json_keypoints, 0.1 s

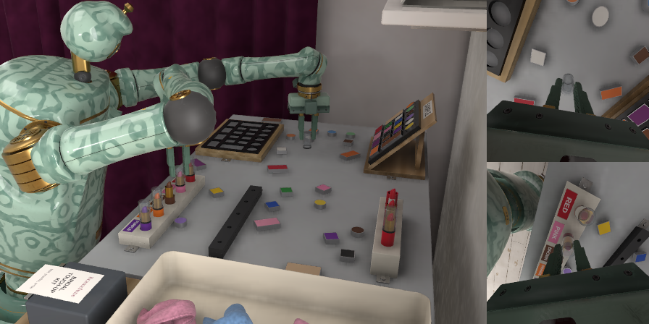R 375 -7 80, 1 0 -100, 94 35 1, 23. L 711 282 65, 1 2 -100, 100 7 1, 23. Base. Camera 534 -1159 590, -1 92 -39, 100 1 0
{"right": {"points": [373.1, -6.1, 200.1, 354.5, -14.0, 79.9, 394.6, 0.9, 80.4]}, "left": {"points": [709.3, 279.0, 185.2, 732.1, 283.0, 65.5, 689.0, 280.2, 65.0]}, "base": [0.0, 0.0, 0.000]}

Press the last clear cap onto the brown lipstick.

{"right": {"points": [374.5, -6.8, 185.6, 365.8, -10.7, 65.5, 384.7, -3.7, 65.6]}, "left": {"points": [710.9, 278.9, 191.6, 722.1, 282.3, 71.7, 702.1, 281.0, 71.5]}}
